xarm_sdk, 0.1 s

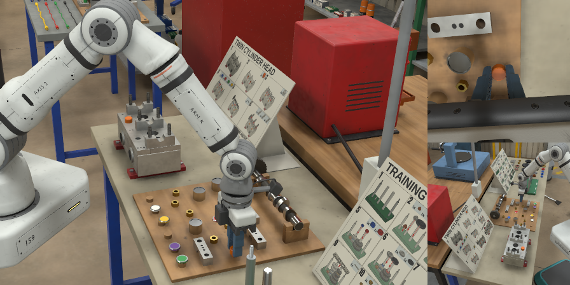R 584 158 24, 0 0 -100, 73 -68 0, 20. Base. Camera 1042 -884 871, -40 80 -46, 89 46 2
arm.set_servo_cartesian([583.8, 158.4, 24.0, -179.9, -0.2, 47.2])
arm.set_gripper_position(157)
base.move(0.0, 0.0, 0.0)

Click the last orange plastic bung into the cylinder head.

arm.set_servo_cartesian([583.0, 158.1, 35.7, -179.9, -0.3, 47.2])
arm.set_gripper_position(4)
base.move(0.3, 0.0, 0.0)
